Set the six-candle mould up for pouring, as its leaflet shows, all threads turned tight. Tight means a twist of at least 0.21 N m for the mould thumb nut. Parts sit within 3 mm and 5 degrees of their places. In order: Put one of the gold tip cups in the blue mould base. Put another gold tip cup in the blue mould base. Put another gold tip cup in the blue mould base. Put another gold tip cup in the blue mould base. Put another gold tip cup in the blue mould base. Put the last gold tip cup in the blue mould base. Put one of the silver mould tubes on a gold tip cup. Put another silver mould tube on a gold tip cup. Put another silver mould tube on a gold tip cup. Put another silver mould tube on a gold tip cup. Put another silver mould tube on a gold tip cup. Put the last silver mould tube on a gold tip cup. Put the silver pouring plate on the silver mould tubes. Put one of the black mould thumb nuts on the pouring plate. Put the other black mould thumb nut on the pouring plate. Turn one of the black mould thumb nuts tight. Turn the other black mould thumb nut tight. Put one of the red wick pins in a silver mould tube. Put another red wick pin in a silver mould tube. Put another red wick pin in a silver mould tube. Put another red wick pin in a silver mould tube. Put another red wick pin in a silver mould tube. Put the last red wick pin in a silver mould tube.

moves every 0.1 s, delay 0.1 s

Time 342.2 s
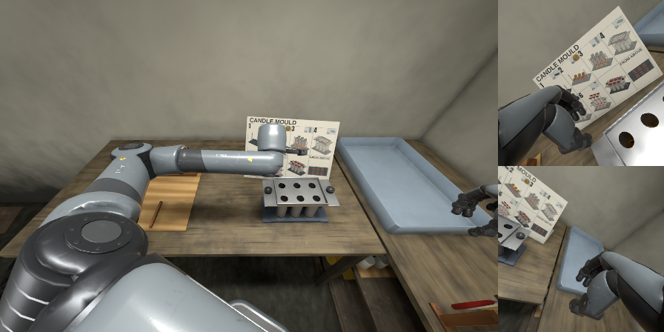C544 R621588294500600500533500594034t517522623i526572625m506572624r487540566e616575187 L519612364500600500491500400034t516478623i526428624m506428625r487460566e426574327 E527545

L470494505500497500500t500496500m500505500
L455499507500493500500t500496500i500504500
L447502509500491500500t501500500i500499500m500499500
L446503510500489499500t501492499i500503500m500503499r500500499e460477477
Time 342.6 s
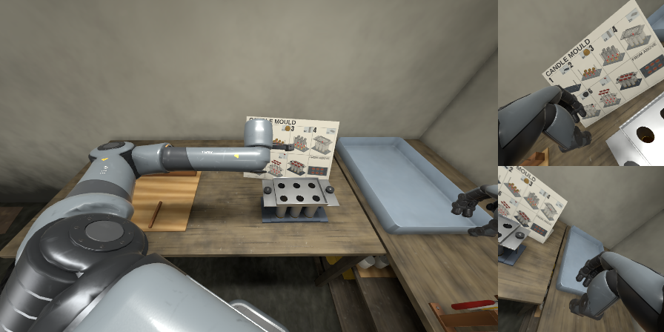C544 R621588294500600500533500594034t517522623i526572625m506572624r487540566e615575187 L506610367500600500496500400026t517474623i525431624m506433625r487460566e416570323 E527545

L446504510500487499500t500499500i500501500m500501500r500500501
L446503509501486500500t500495499i500502500m500503500r500501500
L446503509501485500500t501487496i499507498m500507498r500500498
L446503509501484500500t500502500i500501500m500499500r500500501
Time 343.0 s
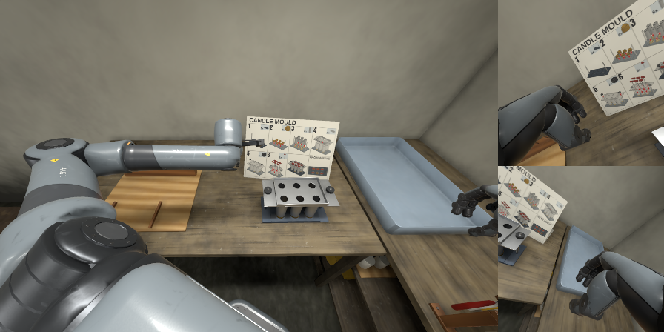C545 R621588294500600500533500594034t517522623i526572625m506572624r487540566e615575187 L482611371501600501515501401020t517471623i525433624m506435624r487460567e400560312 E527545

L445503510500482500500r500500501
L445503510500482499500
L446503510501482499500
L446503509501481500500t500501501
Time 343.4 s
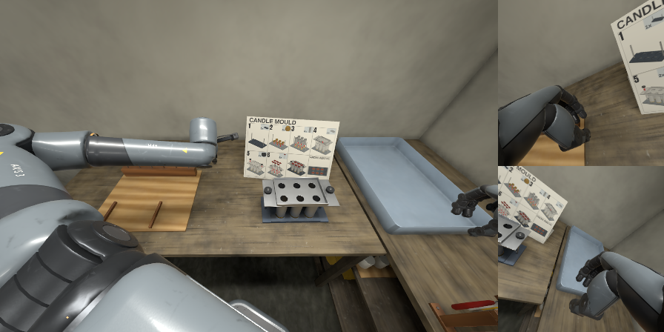C545 R621588294500600500533500594034t517522623i526572625m506572624r487540566e615575187 L458612376502600503540501408020t517471623i525434624m506434624r487460567e392544302 E527545

L446503509501480500500
L446503509501480499500
L446503509500481499500
L447502510500481500500
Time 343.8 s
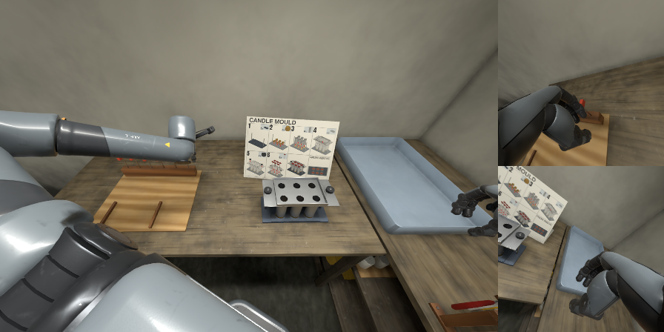C545 R621588294500600500533500594034t517522623i526572625m506572624r487540566e615575187 L435614380503600505565502424022t517472624i525434624m506434624r487460567e392530296 E527545

L446502510501481500500
L446503510501481500500
L446503509501482500500
L446503509501482500500
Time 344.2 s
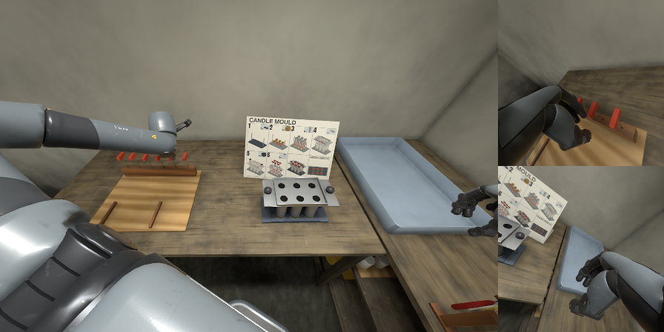C545 R621588294500600500533500594034t517522623i526572625m506572624r487540566e615575187 L411615384502600507584502446022t517472624i525434624m506434624r487460567e393526295 E527545

L445502509501482500500
L446503510501483499500
L446503510501485500500
L445503510501485500500
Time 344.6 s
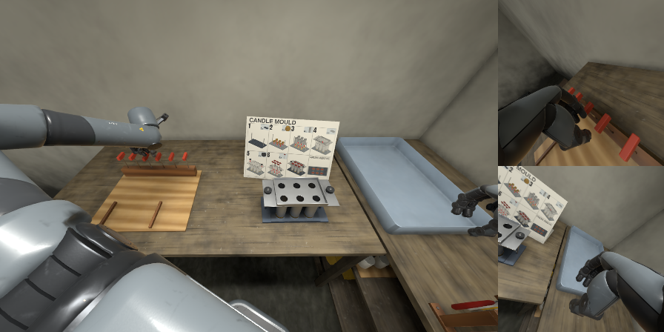C545 R621588294500600500533500594034t517522623i526572625m506572624r487540566e615575187 L387616389502600508595501470022t517472624i525434624m506434624r487460567e392530296 E527545

L445502510501486500500
L447502510501488500500
L449502510501491501500
L455502510501493501500
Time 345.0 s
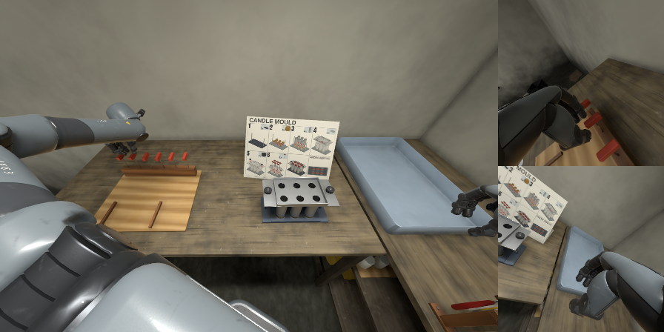C545 R621588294500600500533500594034t517522623i526572625m506572624r487540566e615575187 L363617393502600510600499491022t517472624i525434624m506434624r487460567e390540299 E527545

L468505507501496501500e504520511
L482507504e503514508
L493503503e501509504
L498501500500500501500e501501502
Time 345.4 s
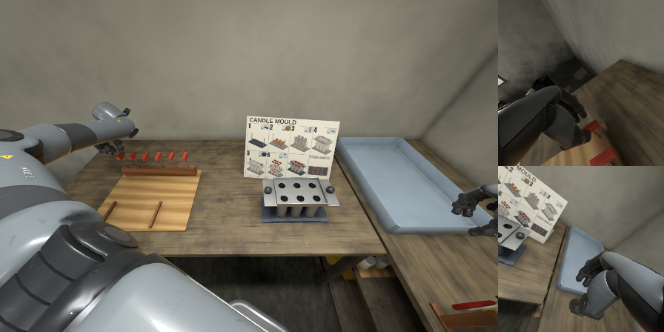C545 R621588294500600500533500594034t517522623i526572625m506572624r487540566e616575187 L348619396501599510600499497022t517472624i525434624m506434624r487460567e392550303 E527545

Le500500501
hold
L500500500
hold
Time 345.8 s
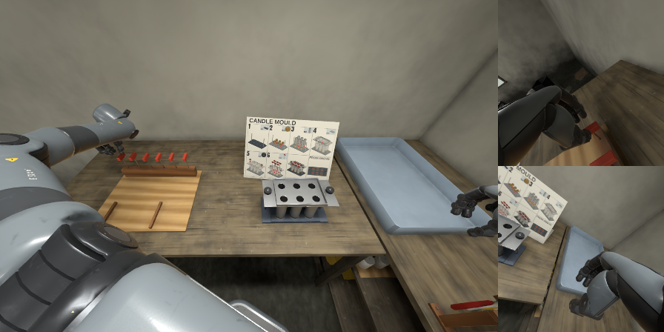C545 R621589294500600500533500594034t517522623i526572625m506572624r487540566e615575187 L347620396500599510600500498022t517472624i525434624m506434624r487460567e392551303 E527545

hold
L502506501500499500500
L502512502500498500500
L501513502
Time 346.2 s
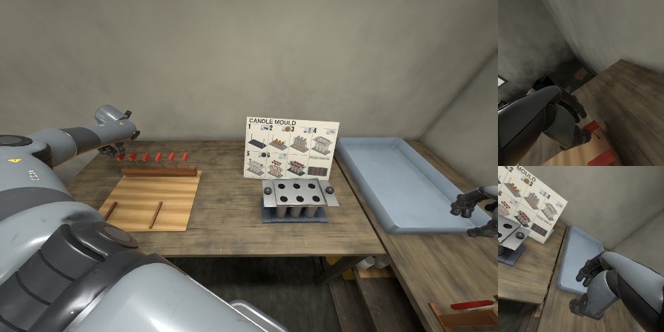C544 R621589294500600500533500594034t517522623i526572625m506572624r487540566e615575187 L348622397500599510600500499022t517472624i525434624m506434624r487460567e392552303 E527545

L500510502
L500506501
hold
hold
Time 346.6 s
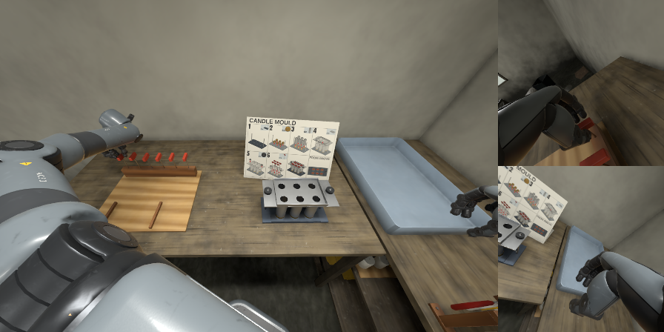C545 R621589294500600500533500594034t517522623i526572625m506572624r487540566e615575187 L348626397500599510600500499022t517472624i525434624m506434624r487460567e393556305 E527545

Lt500497500i500502500m500502500
Lt500494500i500504500m500504500
Lm500504500
Lt500495500i500504500m500504500
Lt500495500i500504500m500504500
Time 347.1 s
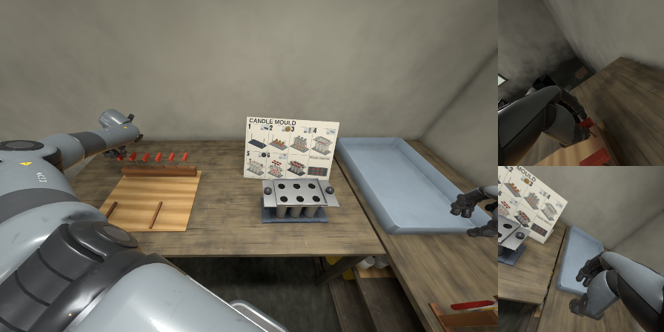C545 R621589294500600500533500594034t517522623i526572625m506572624r487540566e615575187 L348626397500599510600500499013t517467624i525438624m506437624r487460567e393556305 E527545

Lt500495500i500504500m500504500
Lt500500499i500500501m500505500
Lt500496498i500501499m500501499r500500499
Lt501492497i500503498m500502498r500500498
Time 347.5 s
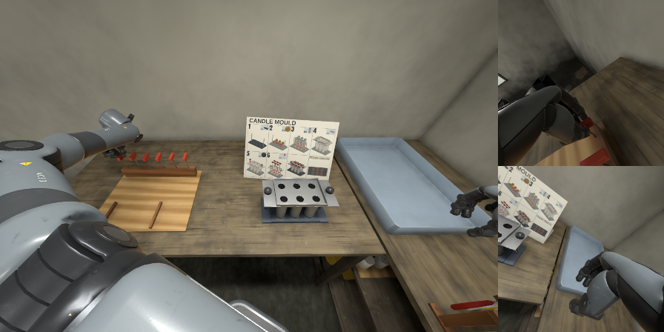C545 R621589294500600500533500594034t517522623i526572625m506572624r487540566e615575187 L348626397500599510600500499010t517466624i525439625m506441625r487460567e393556305 E527545

Lt501489497i500504498r500500497
L500499499m500503499r500500497
L500493499r500500497
L500486500t501492498i500505499r500500497
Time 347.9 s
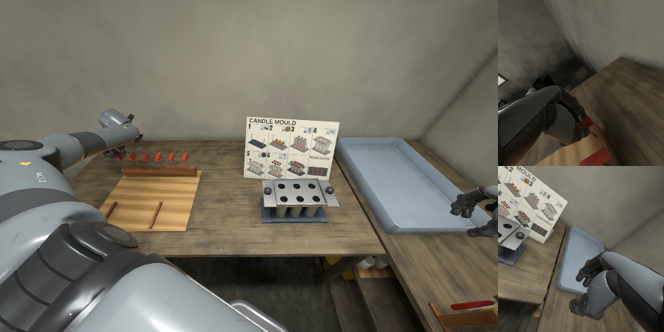C545 R621589294500600500533500594034t517522623i526572625m506572624r487540566e615575187 L348626397500599510600500499008t517464623i525439624m506440624r487460564e393556304 E527545

L500476500m500504498r500500497
L501467500
L502457499r500500497
L505450498500502500500
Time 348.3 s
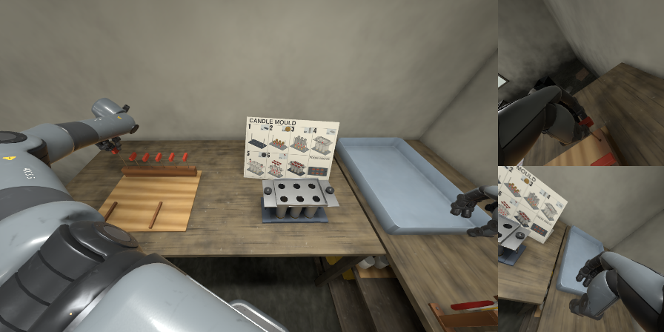C545 R621589294500600500533500594034t517522623i526572625m506572624r487540566e615575187 L348614397500599510600500499008t517464623i525439625m506440624r487460560e392550303 E527545

L511448497500504500500
L518450496500506500500r500499498
L528455494500507499500
L536461492499508499500e506463483
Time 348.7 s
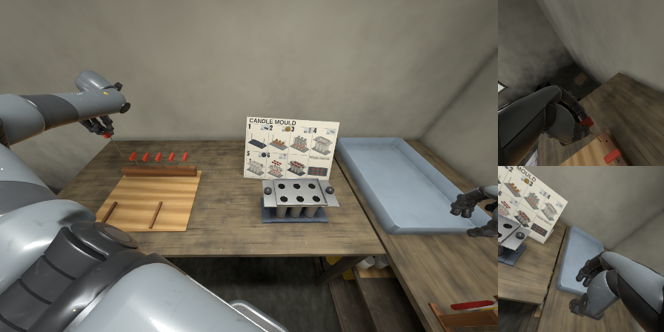C545 R621589294500600500533500594034t517522623i526572625m506572624r487540566e615575187 L355591396500599511600501492008t517464623i525439625m506440624r487459558e392535298 E527545

L542468491499509500500m500503499r500498499
L546475490499509499500
L549482490499510499500
L551487490500510499500
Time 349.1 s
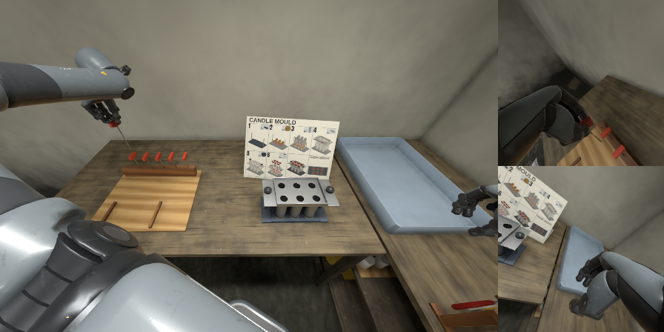C545 R621588294500600500533500594034t517522623i526572625m506572624r487540566e615575187 L374578392502599510598501479008t517464623i525439625m506440624r486458556e395519291 E527545

L552492490500511499500
L554495489500512499500
L554498489499512499500
L554500489499512499500
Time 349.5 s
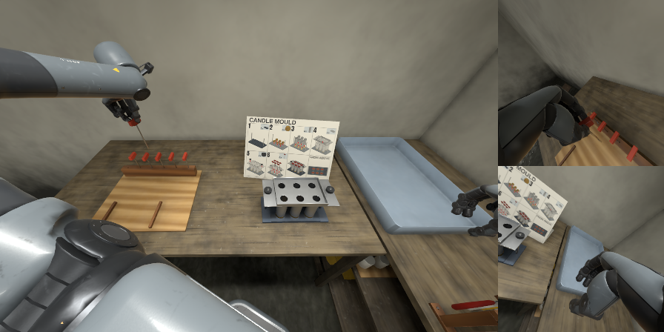C545 R621588294500600499533500594034t517522623i526572625m506572624r487540566e615575187 L397574387503599510593501462008t517464623i525439625m506440624r486457556e397511284 E527545

L554502490500512499500
L553504490500512500500
L554505490500513499500
L553505490500514499500
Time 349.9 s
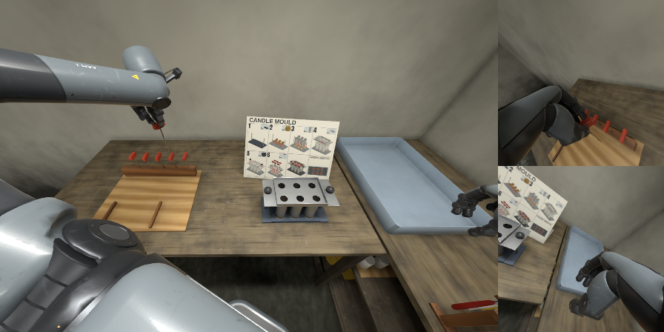C545 R621588294500600500533500594034t517522623i526572625m506572624r487540566e615575187 L420576382505599509584501446008t517464623i525439625m506440624r486457556e398510283 E527545

L552505490500513499500
L553506489499513499500
L554506489499514500500
L553506490500514500500
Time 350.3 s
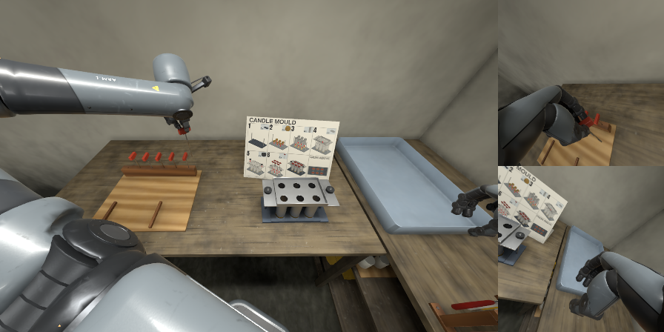C544 R621588294500600500533500594034t517522623i526572625m506572624r487540566e615575187 L444578377507599507571500430008t517464623i525439625m506440624r486457556e396516289 E527545

L552505491500513499500e494566540
L552505491500513499500e506568543
L553505490500513499500
L555505489500513500500
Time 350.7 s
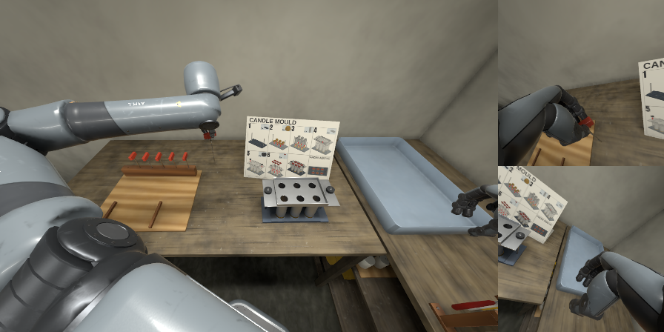C545 R621588294500600500533500594034t517522623i526572625m506572624r487540566e616575187 L467580372509599506556500417008t517464623i525439625m506440624r486457556e395541305 E527545

L555505489500513500500
L554505489500512499500
L553505489500512499500
L552505489500512500500e535509523
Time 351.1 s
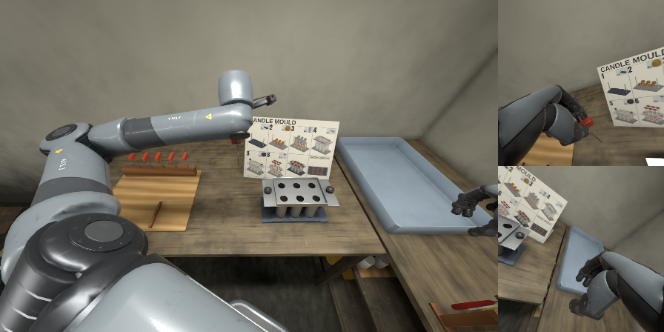C545 R621588294500600500533500594034t517522623i526572625m506572624r487540566e615575187 L491583367509599504539500408008t517464623i525439625m506440624r486457556e408557320 E527545

L552506489500511500500e533500520
L552506489500511499500e536500518
L553505489500511499500e536497516
L553505490500510499500e538497514
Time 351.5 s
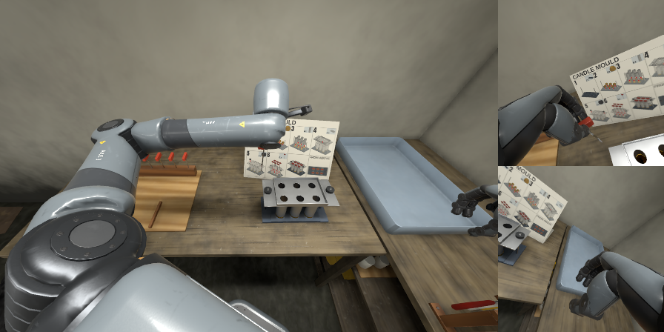C545 R621588294500600500533500594034t517522623i526572625m506572624r487540566e615575187 L514585362509600502523500403008t517464623i525439625m506440624r486457556e424559329 E527545

L552505490500509499500e543500512
L552506490500508499500e544503509
L553505490500508499500
L552505490500508499500
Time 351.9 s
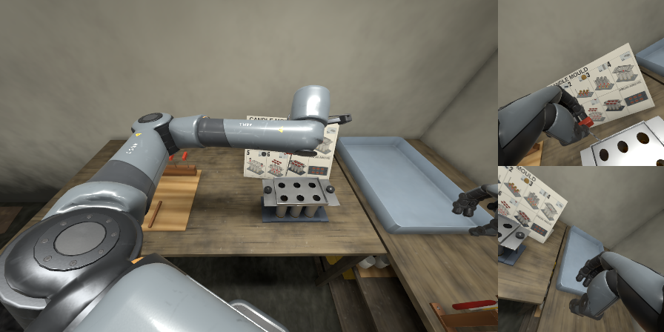C545 R621587294500600500533500594034t517522623i526572625m506572624r487540566e615575187 L538587358510600501510500400008t517464623i525439625m506440624r486457556e443558334 E527545

L548505490500506499500
L544505491501504499500
L530507494501503499500
L515510497500501499500
